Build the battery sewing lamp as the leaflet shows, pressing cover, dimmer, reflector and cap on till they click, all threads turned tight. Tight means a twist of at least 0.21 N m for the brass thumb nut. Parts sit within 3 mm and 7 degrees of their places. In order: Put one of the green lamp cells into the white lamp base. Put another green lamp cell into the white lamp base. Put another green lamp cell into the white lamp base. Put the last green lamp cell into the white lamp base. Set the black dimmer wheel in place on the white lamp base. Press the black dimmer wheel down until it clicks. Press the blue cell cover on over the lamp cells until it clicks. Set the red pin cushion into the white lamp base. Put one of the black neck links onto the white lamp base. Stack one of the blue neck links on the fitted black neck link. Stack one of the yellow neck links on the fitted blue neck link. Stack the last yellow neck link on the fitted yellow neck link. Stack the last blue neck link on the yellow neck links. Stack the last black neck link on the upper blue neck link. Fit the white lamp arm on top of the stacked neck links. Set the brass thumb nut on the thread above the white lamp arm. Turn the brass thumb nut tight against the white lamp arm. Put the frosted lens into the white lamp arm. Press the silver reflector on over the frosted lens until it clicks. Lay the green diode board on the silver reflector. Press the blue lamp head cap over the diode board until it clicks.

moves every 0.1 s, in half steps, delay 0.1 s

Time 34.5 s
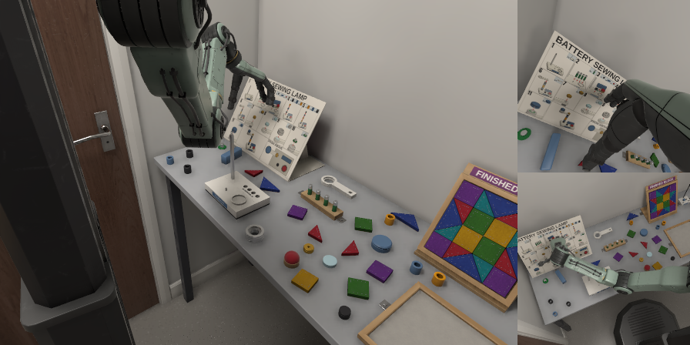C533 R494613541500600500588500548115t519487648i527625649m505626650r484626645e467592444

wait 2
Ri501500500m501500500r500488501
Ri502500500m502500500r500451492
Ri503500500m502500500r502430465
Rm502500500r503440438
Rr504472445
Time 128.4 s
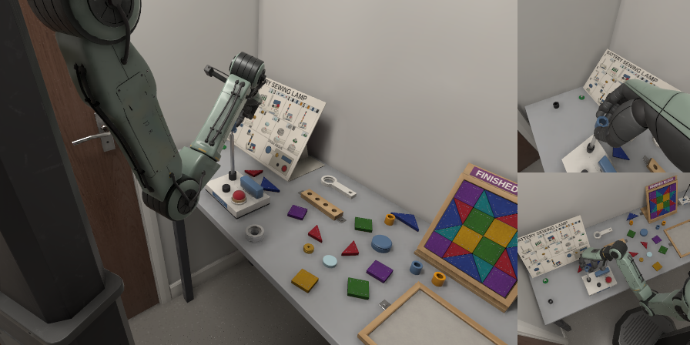C533 R482613498467594513537500593017t519536649i531572650m508574650r486551567e454613405

R498518501
R500528500500500498500
R500536500
R500544500
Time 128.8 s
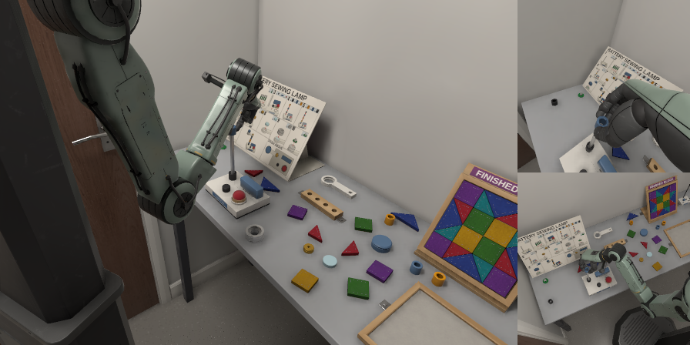C533 R482618498469594513537499593017t519536649i531572650m508574650r486551567e453614403

R500562500
R498578500
R498584500
R500586500
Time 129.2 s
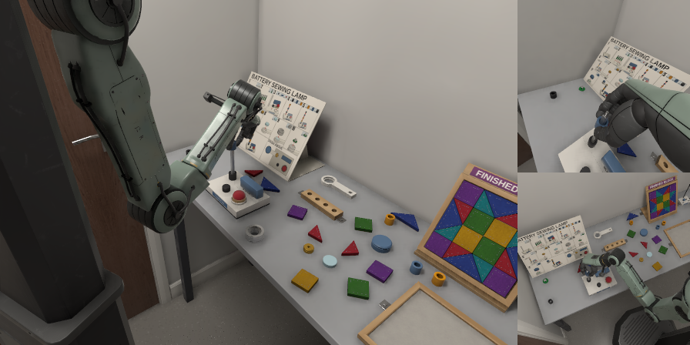C533 R482633498469594513536499593017t519536649i531572650m508574650r486551567e449615397

R500582498
R500576498
R500556500
R500532500
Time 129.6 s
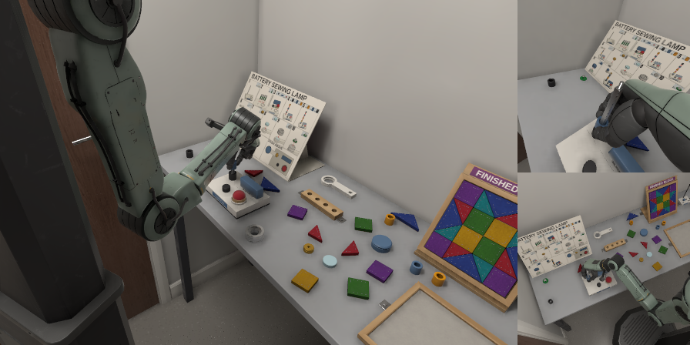C533 R482651498469594513536500593017t519536649i531572650m508574650r486551567e445616392

R500514500
hold
hold
R500500500t502512497i499494498m500494497
R500502500t501504499i500498499m500498499
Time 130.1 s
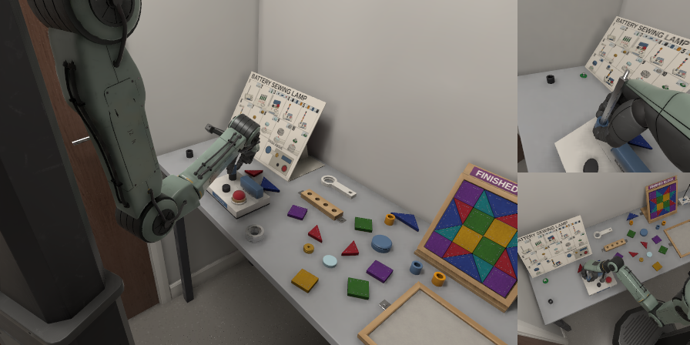C533 R482653498469594513537499593017t519536649i531572650m508574650r486551567e445616391

Rt500499500i500501500m500501500
R500502500
Rt500499500i500501500m500501500
R500500500m500501500
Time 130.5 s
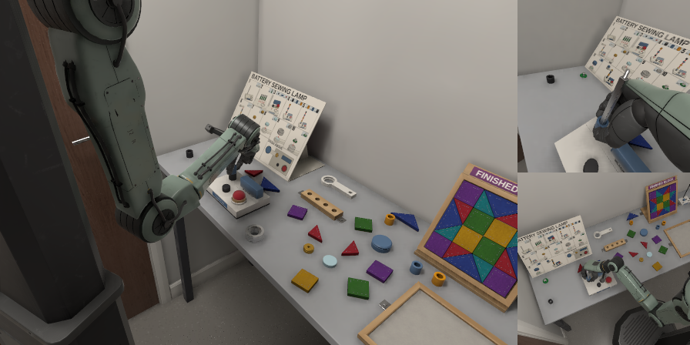C533 R482654498469594513537499593021t520534649i531573650m508575650r486551567e445616391

R500496500t500497500i500503500m500503500
R500488500t500493500i500508500m500507500r500499504
R502470500t500491500i499511500m500509500r500497507
R509452498t500492500i500511500m500509500r500498509
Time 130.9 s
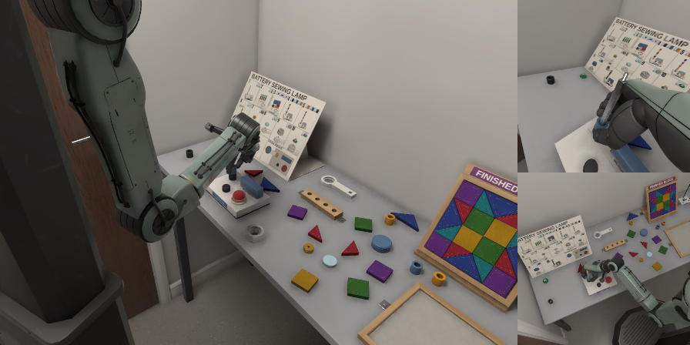C533 R482652498469594513537499593030t519530649i531579650m508580650r486550569e445616391

R532438487t500496500i500507500r500499507
R557434475500502500500r500500505
R579454453500510502500r500500503
R593482436500520502500
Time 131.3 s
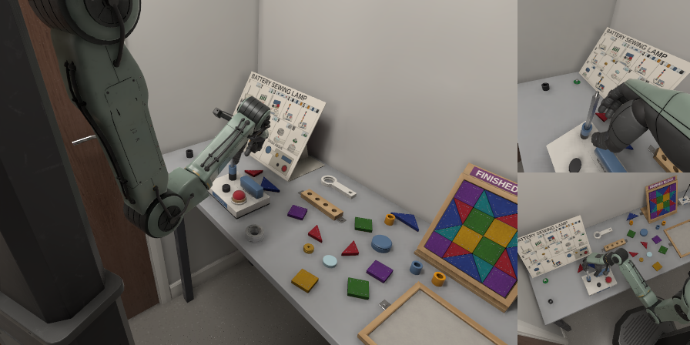C533 R491639494470594514539498592044t519524649i531587650m508587650r486549578e448615394

R596502424500526500500
R598512418498528500500
R600518419498530500500
R599518421498530500500
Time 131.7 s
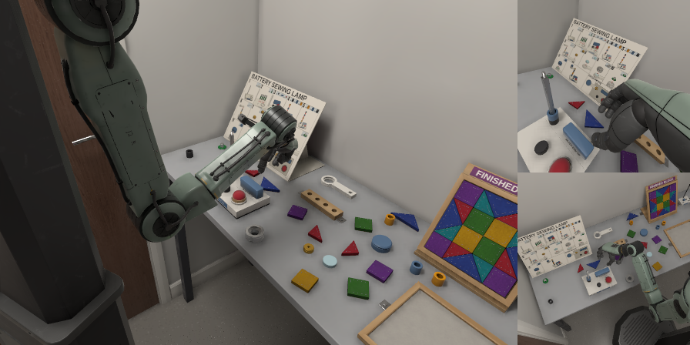C533 R513639477472594520556499583044t519524649i531588650m508588650r486549579e449615392

R600518419498530500500
R602518419500532500500
R599518421500532500500
R595518420498530500500
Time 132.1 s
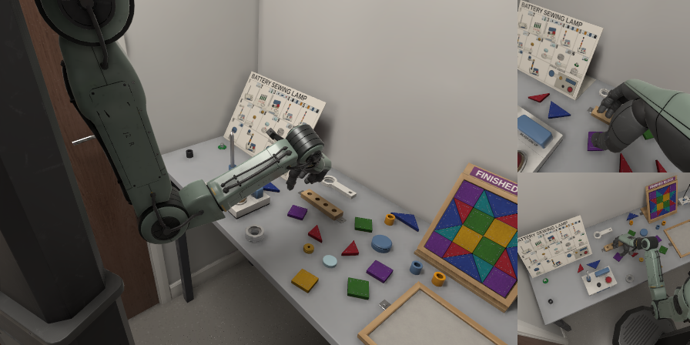C533 R535643460477594527574499567044t519524649i531588650m508588650r486549579e452615390

R595516422498530500500
R594516426498528500500
R592516425498528500500
R589516427498528500500
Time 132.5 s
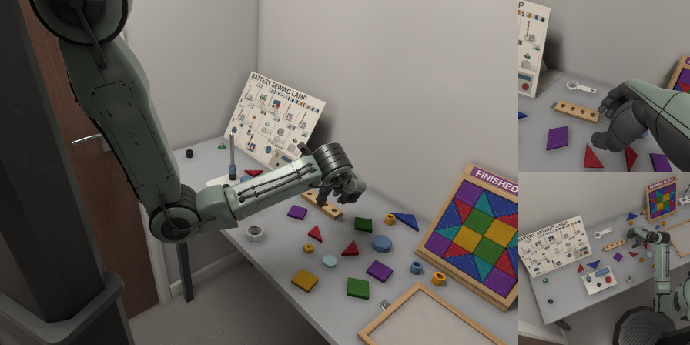C533 R556646443482593531587500550044t519524649i531588650m508588650r486549579e459614389

R587516428499528498500
R587516430499528498500
R584514432500526500500
R584514434500526500500
